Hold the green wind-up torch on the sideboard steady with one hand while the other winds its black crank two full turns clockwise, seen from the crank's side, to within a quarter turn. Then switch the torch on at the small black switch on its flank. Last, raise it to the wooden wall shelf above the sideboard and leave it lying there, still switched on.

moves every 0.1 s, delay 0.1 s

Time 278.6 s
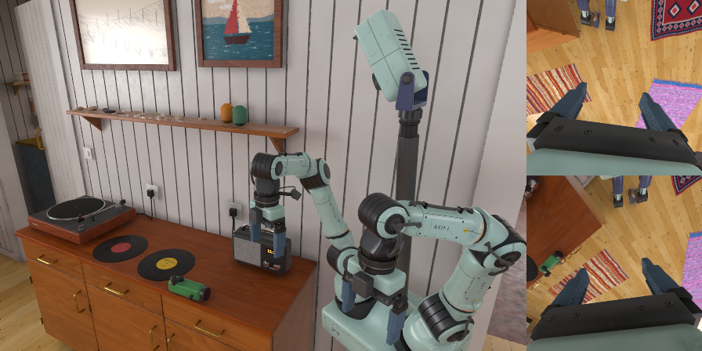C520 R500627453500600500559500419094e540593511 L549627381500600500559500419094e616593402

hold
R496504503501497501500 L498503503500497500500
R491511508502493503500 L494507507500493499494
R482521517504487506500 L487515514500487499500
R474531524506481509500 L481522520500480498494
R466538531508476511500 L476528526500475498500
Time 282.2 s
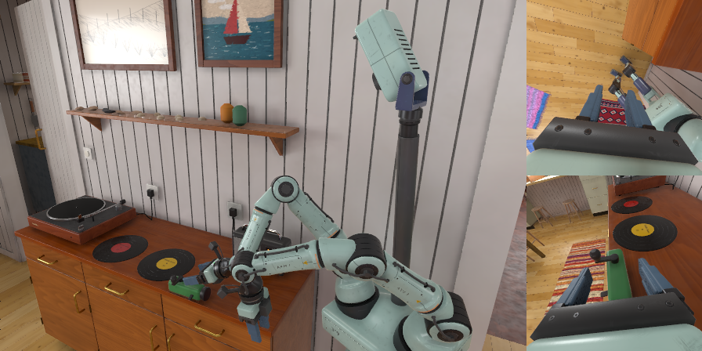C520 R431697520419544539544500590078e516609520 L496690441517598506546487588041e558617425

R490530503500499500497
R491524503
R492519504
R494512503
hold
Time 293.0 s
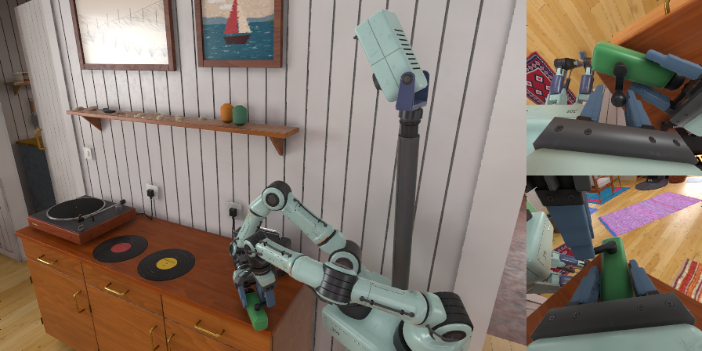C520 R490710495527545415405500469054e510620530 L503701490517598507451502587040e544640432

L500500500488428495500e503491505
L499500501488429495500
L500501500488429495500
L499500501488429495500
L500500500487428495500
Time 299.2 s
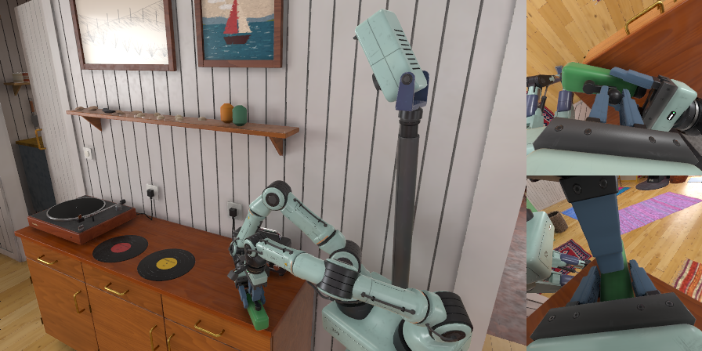C520 R491710495528545415405499468054e511620530 L490701496496598518463482591024e545638433

L528501489498573498500e496512497
L523501486498563498500e497509498
L516501485498550499500e498507499
L510501488498531499500e499504500
hold
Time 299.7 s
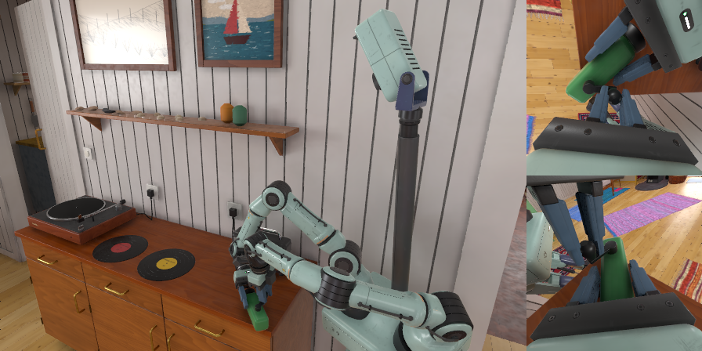C520 R491710494528544415405500469054e511619530 L500701494513598513556482581024e543643431

hold
hold
L501501495498501499516
hold
L501501496
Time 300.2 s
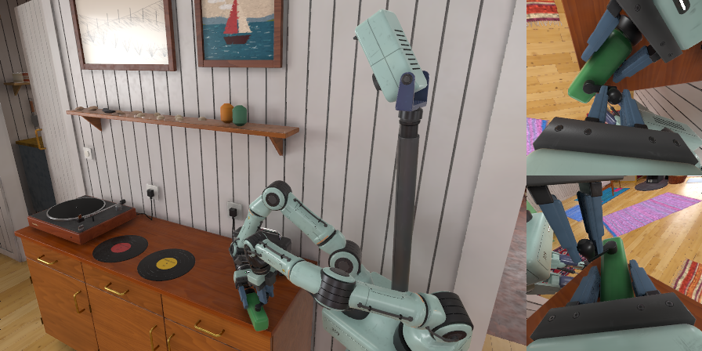C520 R491710494527545415405500469054e511620530 L501701492515598511566482573039e543644431

hold
L500498501499501501500
L499486501500503505500
R498502501 L498473500501507510492
R495497499500503500500 L497467498500513519500
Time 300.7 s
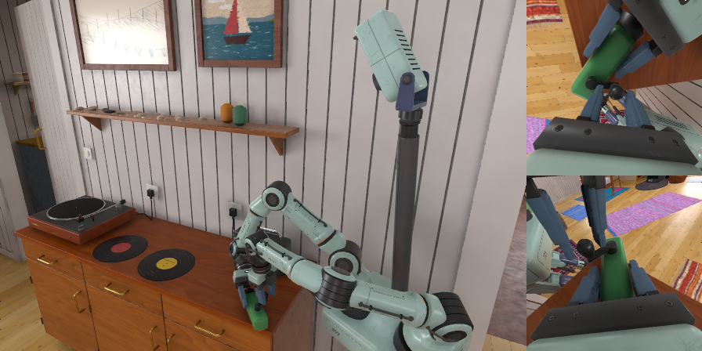C520 R490710495528545415405500469054e510620530 L501699492512599510568485572040e544643430

R489491496500506500500 L497471496498518528486
R481488491500511500500 L498483494496522535500
R475488486499515500500 L499493492495523538490e522469466
R469490483499518500500 L495504491492524539500e519476472
R466489482499520500500 L488510492490523539497e515483482
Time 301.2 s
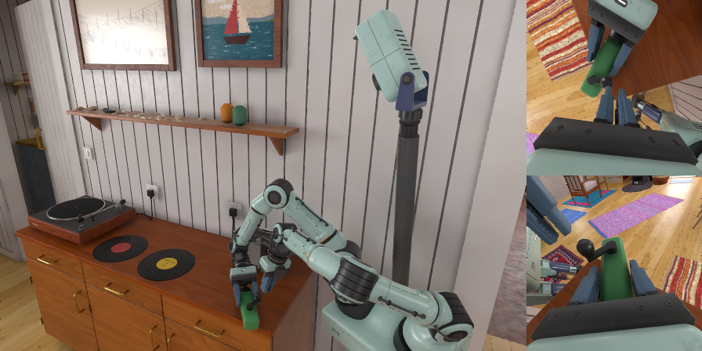C520 R483707491515545412402499483054e512617529 L500690489469595508584524549011e551628419

R464484483499520500500 L480517493487522539500e507492493
R465479483499520500500 L472521493484520539495e498504502
R466473484499519500500 L465525493482518539500e487518508
R469472485499518500500 L460527495482517538500e479530512
R476474489499515500500 L459523498485513532500e478534512
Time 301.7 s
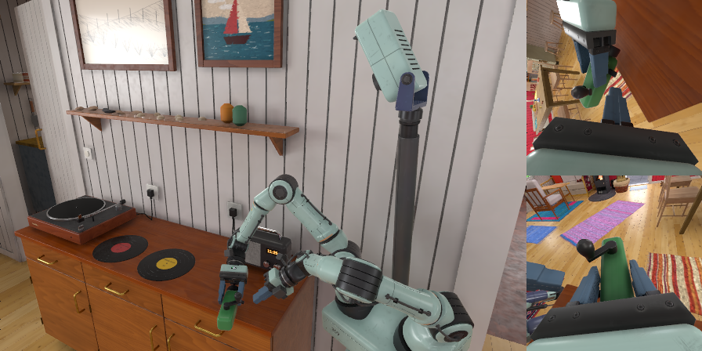C520 R468699484488544411401499513054e516612526 L489699486423563508563576512000e553626416

R483479492499511500500 L461517501488510524500e483527516
R491487496 L467509503493505514500e490514518
L473503505e495505516
L483495503
L492491501
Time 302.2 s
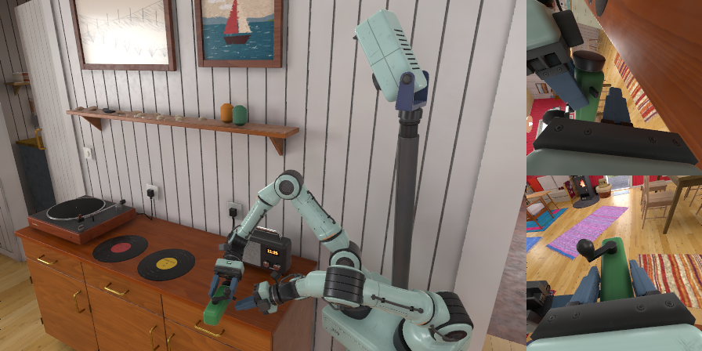C520 R462692481477544413403499525054e521607524 L474704487409541511540591495000e547636423

L498487499
L500486500
L500487501
L500488501
L499490500
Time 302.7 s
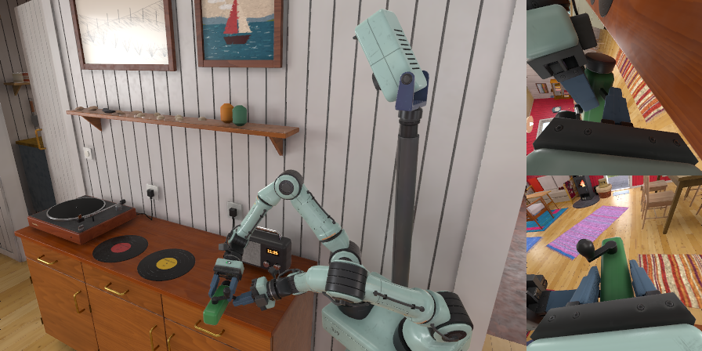C520 R461692482477544413403499525054e521607524 L473700487410541511541591495000e548633423

L499494500
hold
hold
R500499500
L503500500
